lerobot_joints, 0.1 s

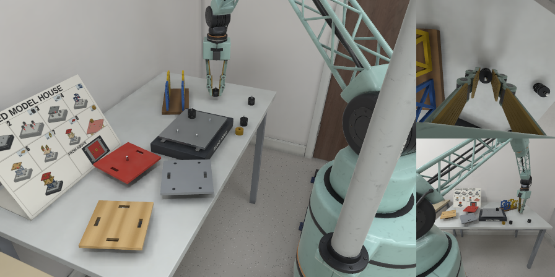R joints 21 55 84 0 41 24, 872 -329 55, 1 0 -100, -71 -70 -1, 30. Torso joints 111. Base. Camera -131 674 722, 60 -57 -55, -69 -73 1
{"j1.pos": 21.4, "j2.pos": 54.8, "j3.pos": 84.0, "j4.pos": 0.1, "j5.pos": 40.7, "j6.pos": 24.0, "grip.pos": 17, "t1.pos": 110.5, "forward.pos": 0.0, "left.pos": 0.0, "turn_left.pos": 0.0}

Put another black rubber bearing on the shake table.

{"j1.pos": 19.5, "j2.pos": 51.3, "j3.pos": 88.1, "j4.pos": -0.4, "j5.pos": 40.5, "j6.pos": 27.6, "grip.pos": 0, "t1.pos": 110.6, "forward.pos": 0.0, "left.pos": 0.0, "turn_left.pos": 0.0}
